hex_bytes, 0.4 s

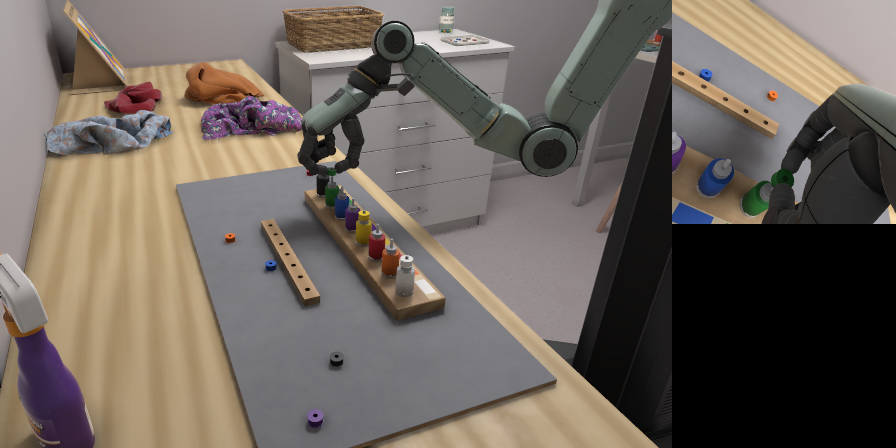R -10 417 949, 1 100 -5, -96 -1 -28, 4, tips 23 39 128, 24 72 130, 8 53 76, -13 51 68. Camera 512, 0 48 88, 100 0 0

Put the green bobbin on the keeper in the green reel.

7EE7F385D800800800FF0800800800800800800800800800800800800
